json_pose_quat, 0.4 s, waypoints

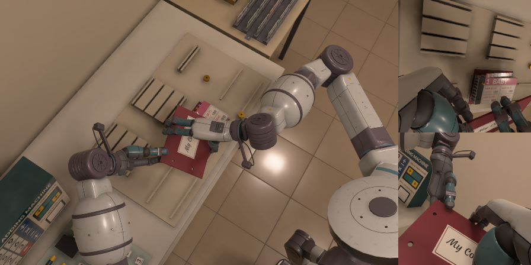R 689 48 181, 39 17 -90, 81 41 43, 119, tips 22 -25 145, 30 142 146, 6 140 148. L 717 148 213, -58 -80 -15, -28 2 96, 3, tips 21 -46 153, 31 -70 154, 6 -69 155. Base. Camera 413 494 1386, 20 -37 -91, -76 -64 9
{"right": {"position": [0.689, 0.048, 0.181], "rotation": [0.126, 0.514, 0.829, 0.179], "gripper": 0.119, "thumb": [0.022, -0.025, 0.145], "index": [0.030, 0.142, 0.146], "middle": [0.006, 0.140, 0.148]}, "left": {"position": [0.717, 0.148, 0.213], "rotation": [0.639, 0.689, -0.319, -0.127], "gripper": 0.003, "thumb": [0.021, -0.046, 0.153], "index": [0.031, -0.070, 0.154], "middle": [0.006, -0.069, 0.155]}, "base": [0.000, 0.000, 0.000]}

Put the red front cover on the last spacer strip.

{"right": {"position": [0.691, 0.039, 0.174], "rotation": [0.118, 0.527, 0.825, 0.164], "thumb": [0.022, -0.020, 0.146], "index": [0.030, 0.133, 0.150], "middle": [0.006, 0.138, 0.148]}, "left": {"position": [0.735, 0.189, 0.217], "rotation": [0.567, 0.720, -0.393, -0.076], "gripper": 0.017, "thumb": [0.021, -0.039, 0.153], "index": [0.030, -0.076, 0.155], "middle": [0.006, -0.076, 0.155]}, "base": [0.001, 0.000, 0.001]}
